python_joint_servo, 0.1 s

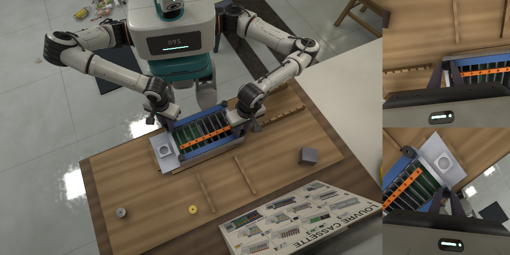R joints 129 20 -122 109 -58 66 103, 394 -72 96, 0 0 -100, -52 -85 0, 25. L joints 93 46 -82 102 94 -100 -106, 461 215 95, 0 0 -100, 30 -95 0, 26. Torso joints 302. Base. Camera 869 39 1006, -45 -2 -89, 10 99 -7
right.servo_j([2.256, 0.347, -2.129, 1.896, -1.005, 1.151, 1.791])
right.gripper.move(0.025)
left.servo_j([1.623, 0.802, -1.424, 1.774, 1.643, -1.741, -1.851])
left.gripper.move(0.026)
torso.move(0.302)
base.move(0.000, 0.000, 0.000)

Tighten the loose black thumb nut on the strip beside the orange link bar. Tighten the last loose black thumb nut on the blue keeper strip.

right.servo_j([2.259, 0.346, -2.132, 1.896, -1.003, 1.149, 1.807])
right.gripper.move(0.035)
left.servo_j([1.623, 0.802, -1.424, 1.775, 1.643, -1.741, -1.859])
left.gripper.move(0.041)
